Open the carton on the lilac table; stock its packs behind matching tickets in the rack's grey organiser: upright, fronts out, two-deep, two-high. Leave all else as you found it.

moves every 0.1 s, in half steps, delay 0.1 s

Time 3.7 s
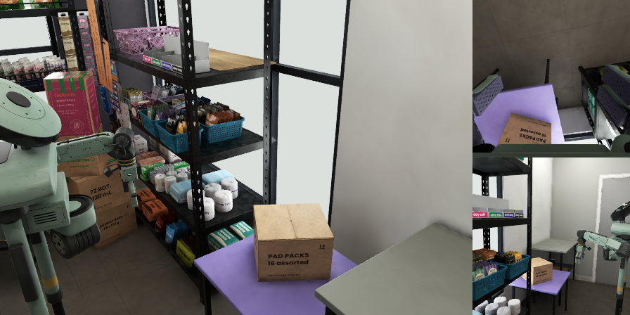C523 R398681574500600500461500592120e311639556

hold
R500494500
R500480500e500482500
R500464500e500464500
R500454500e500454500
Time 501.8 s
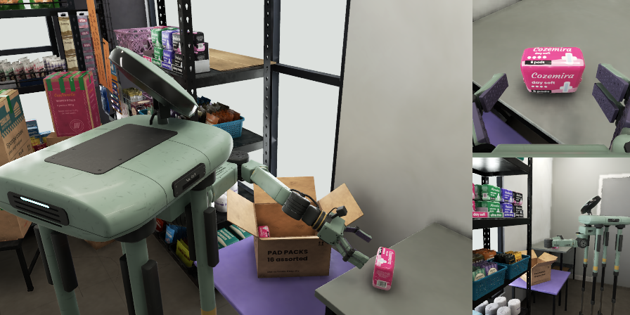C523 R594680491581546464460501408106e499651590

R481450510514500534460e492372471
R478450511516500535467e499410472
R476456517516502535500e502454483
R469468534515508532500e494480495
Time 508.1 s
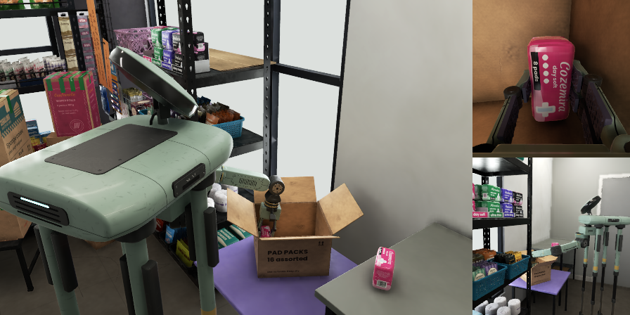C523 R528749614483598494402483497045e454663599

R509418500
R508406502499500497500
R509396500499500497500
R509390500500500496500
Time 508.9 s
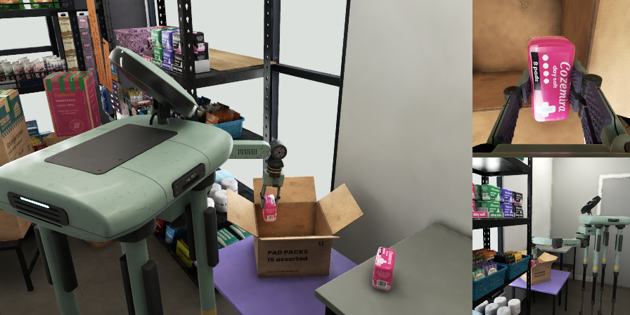C523 R532708614487599495401487497045e451645599

R510390498500498496500
R518400487500492496500
R526424466499480497500
R533450449500470500500
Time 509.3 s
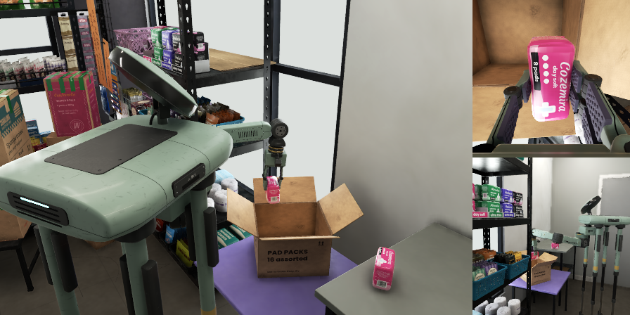C523 R536685611491599494401490490045e453632597

R535470441500464500500
R537480438500462500500
R538486436498462499500
R538484436500462500500
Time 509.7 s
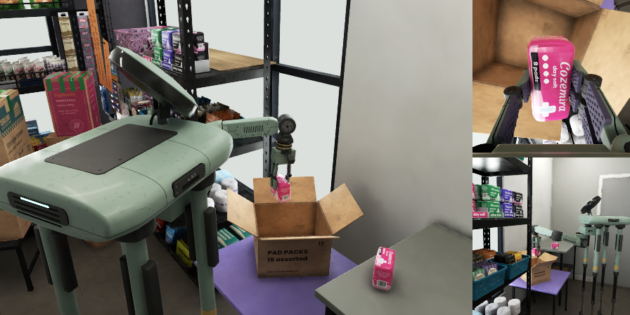C523 R542680599493599492406490467045e457629596

R535484437499462502500
R535484437498462499500
R537484438498462499500
R537484438500462500500
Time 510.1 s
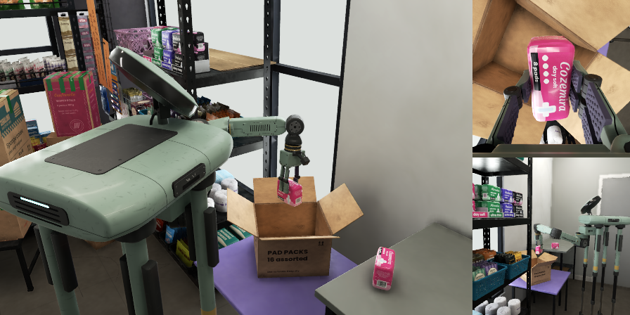C523 R551676584495599490421490439045e464623594

R538484436500462500500
R538484436498464499500e533490492
R535482437498462499500e535506498
R535484437500462500500e536502496
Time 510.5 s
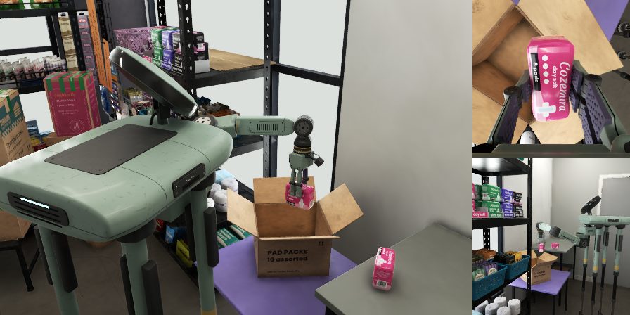C523 R558673572498599489438490422045e469620592

R537484438500462500500e541504494
R538482436500462500500e544504493
R538484436500462500500e543500491
R536484435500462500500e546504490
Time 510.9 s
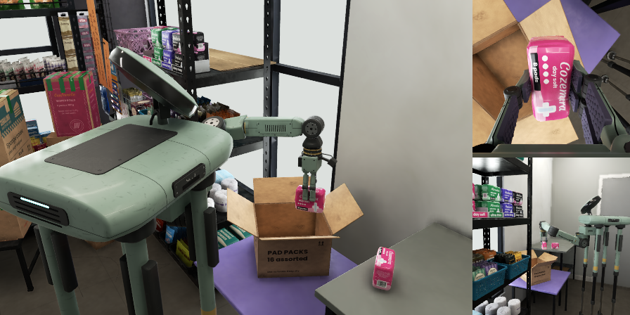C523 R567669557501599489466490407045e481621591

R536484435498462499500e546500485
R537482438498462499500e544488480
R536482440500462500500e549494480
R538482436501462498500e551500479
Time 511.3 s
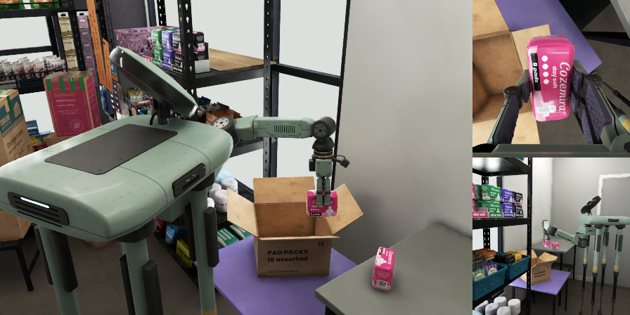C523 R573666545504599490489490401045e488620588

R538486436501462498500e551498475
R537484438500462500500e554502474
R537482438498462499500e553498471
R537484438498462499500e550488465
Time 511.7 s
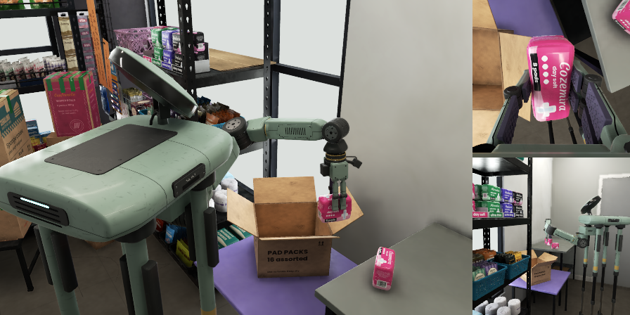C523 R581663532507599491517490402045e499620583

R536484435500462500500e551494461
R536484435500462500500e554502460
R537484438500462500500e550492456
R537486438501462498500e544482453
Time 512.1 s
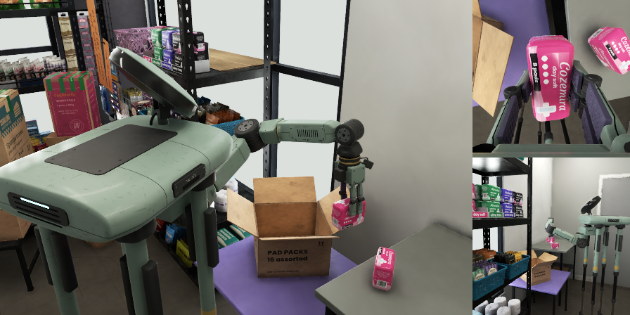C523 R589659518509599493544490411045e511619575

R536490435501462498500e550496451
R535496437500462500500e549508453
R537498438498462499500e547504448
R537498438499462497500
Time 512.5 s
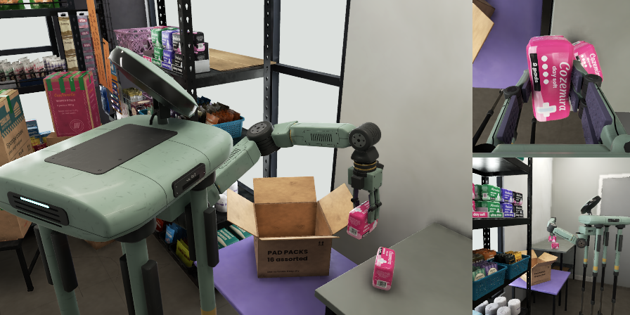C523 R597658505510599496567491427045e522618564

R537498438501462498500
R536500435500462500500
R535500437500464500500
R529510448499470497500
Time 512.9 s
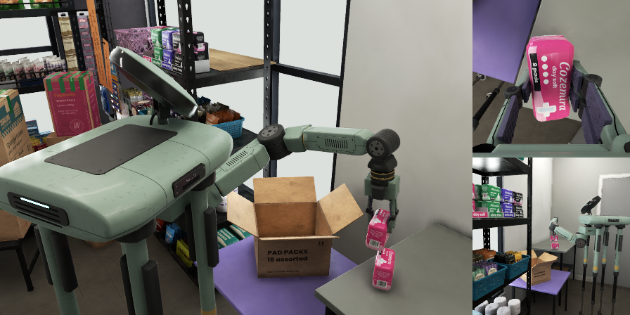C523 R606658489510599500587491451045e532616547

R519528467499480497500
R510540485500488500500
R505536496500496500500
R501522498
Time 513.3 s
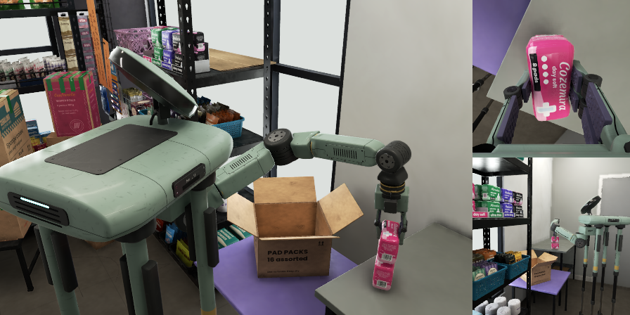C523 R608664485511599501591491460045e535617543

hold
hold
hold
R500502500500500500540
R500502500500500500540
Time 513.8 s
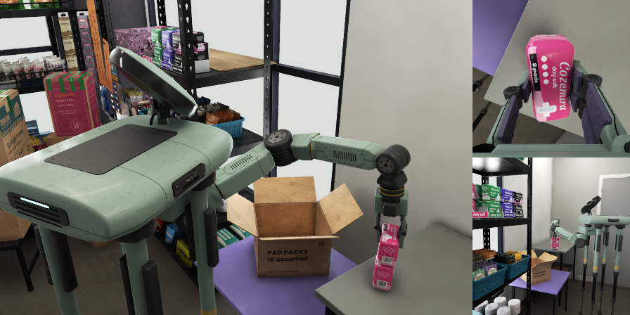C523 R608665485511599501591490460045e535619544

R500502500500500500540
R500500500500500500540
R500500500500500500540
R500500500500500500540
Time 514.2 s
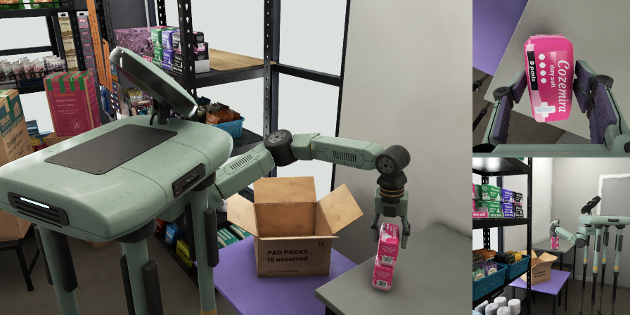C523 R608666485511599501591490460066e535619544

R500500500500500500540
R500500500500500500536
hold
hold
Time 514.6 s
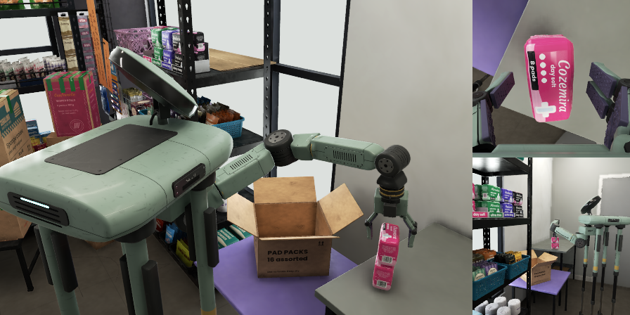C523 R608666485511599501591490460101e535619544

hold
hold
hold
hold
R500494500
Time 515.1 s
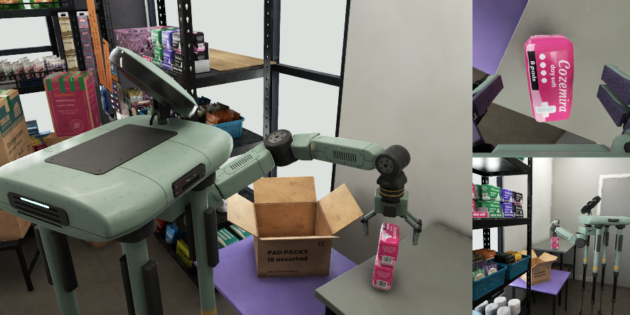C523 R608666485511599501591490460120e535619544

R500472500
R498448499500502500500
R496442500503510495500
R494454503506520489500e491490509
